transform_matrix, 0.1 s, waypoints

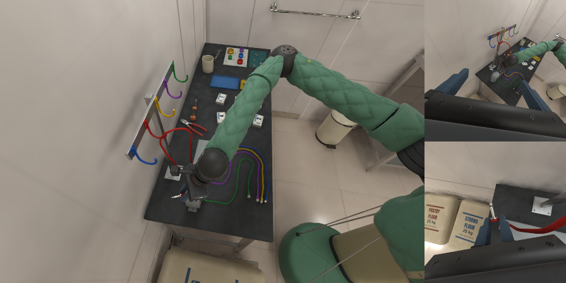R 845 -298 201, 50 6 -86, 10 -99 -1, 18. L 796 22 605, 20 -83 -52, -97 -24 1, 110. Camera 794 -51 875, -11 -56 -82, -99 16 2
right matrix: 0.860 0.104 0.499 0.845 0.087 -0.995 0.056 -0.298 0.502 -0.005 -0.865 0.201; gripper: 0.018
left matrix: 0.129 -0.971 0.201 0.796 -0.502 -0.239 -0.831 0.022 0.855 0.006 -0.518 0.605; gripper: 0.110

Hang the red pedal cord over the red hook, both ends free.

right matrix: 0.862 0.102 0.497 0.845 0.086 -0.995 0.055 -0.298 0.500 -0.004 -0.866 0.201; gripper: 0.000
left matrix: 0.128 -0.971 0.202 0.795 -0.501 -0.239 -0.832 0.022 0.856 0.005 -0.517 0.605
